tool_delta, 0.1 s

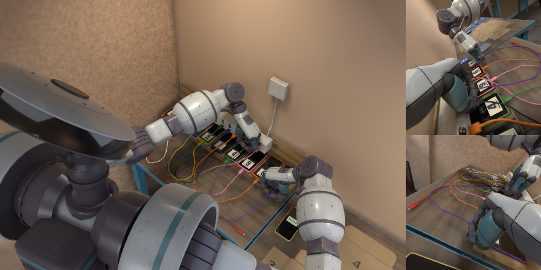R 255 1138 755, -12 99 -8, -74 -4 67, 0, tips 31 45 133, 27 70 135, 9 56 79. L 173 1077 948, 0 100 -3, -71 2 70, 0, tips 27 -47 134, 28 -66 137, 9 -54 84. Base. Camera 1177, -1 72 69, 100 1 0

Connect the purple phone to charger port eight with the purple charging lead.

R499500501500500500500t497521486i505479486m500500500 L487499499500499502500t498492496i501507495m500500501 B500500500
